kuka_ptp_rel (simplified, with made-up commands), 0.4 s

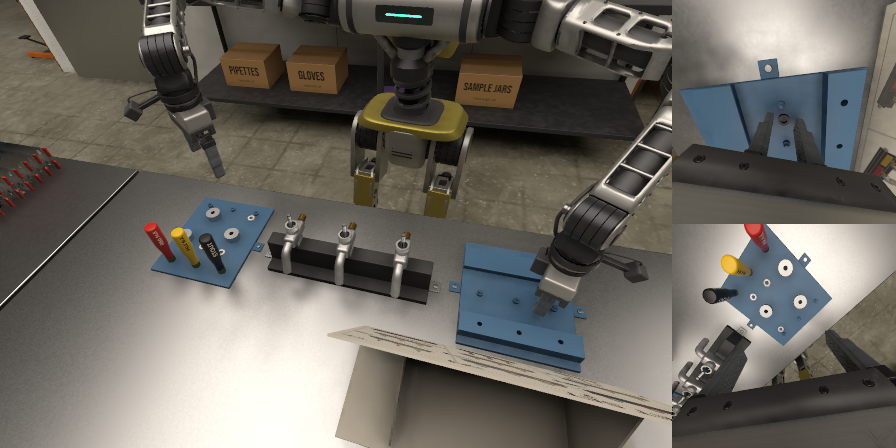R joints 118 56 -122 98 -75 80 -115, 454 -303 1056, 0 0 -100, -47 -88 0, 110. L joints 85 65 -110 91 -93 65 -76, 435 383 880, 0 0 -100, 97 -23 0, 29. Torso joints 478. Base. Camera 896 223 1498, -60 -33 -73, -40 91 -8

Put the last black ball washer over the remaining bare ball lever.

L: PTP_REL {A1 -0.81, A2 -0.44, A3 -0.10, A4 -0.73, A5 -0.10, A6 -0.84, A7 -0.17}
